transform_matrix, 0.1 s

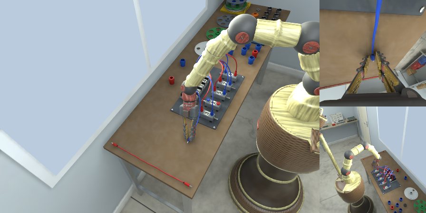R 552 155 875, -10 53 -84, -97 13 20, 23. Base. Camera 378 822 2012, 27 -57 -78, -95 -30 -11
matrix: -0.212 -0.972 -0.104 0.552 -0.841 0.127 0.525 0.155 -0.497 0.199 -0.845 0.875; gripper: 0.023
base: 0.000 0.000 0.000

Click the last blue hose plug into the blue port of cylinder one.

matrix: -0.217 -0.970 -0.113 0.552 -0.841 0.127 0.527 0.156 -0.496 0.209 -0.843 0.874; gripper: 0.013
